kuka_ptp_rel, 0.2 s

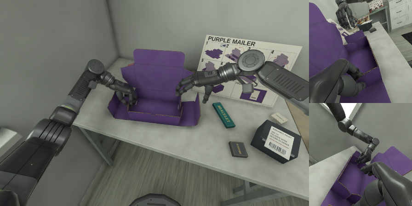R joints 78 48 -70 91 118 -61 -52, 499 -127 152, 3 26 -97, 10 96 26, 96, tips 15 -12 123, 21 105 124, 4 106 126, -12 106 121, -28 102 103. L joints 58 22 -30 59 85 -96 -60, 534 154 45, -23 -16 -96, -11 98 -14, 0, tips 15 -42 124, 24 -54 126, 5 -54 124, -10 -42 55, -22 -42 50. Torso joints 257. Base. Head 3 44. Camera 107 3 545, 67 4 -74, 5 -100 0

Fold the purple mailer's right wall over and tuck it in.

L: PTP_REL {A1 -0.87, A2 0.54, A3 0.47, A4 1.68, A5 -0.25, A6 1.18, A7 -0.23}
